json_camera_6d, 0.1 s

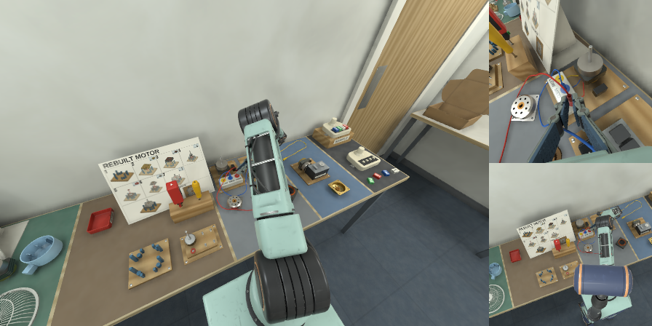R -25 39 930, -64 60 48, -12 -69 71, 10. Base. Camera 758, 0 -72 -70
{"arm": {"position": [-0.025, 0.039, 0.930], "rotation": [-0.760, -0.393, -0.517, -0.124, -0.694, 0.709], "gripper": 0.010}, "base": [0.000, 0.000, 0.000]}

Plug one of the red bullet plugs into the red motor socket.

{"arm": {"position": [-0.025, 0.044, 0.935], "rotation": [-0.760, -0.394, -0.517, -0.123, -0.694, 0.710], "gripper": 0.000}, "base": [0.000, 0.000, 0.000]}
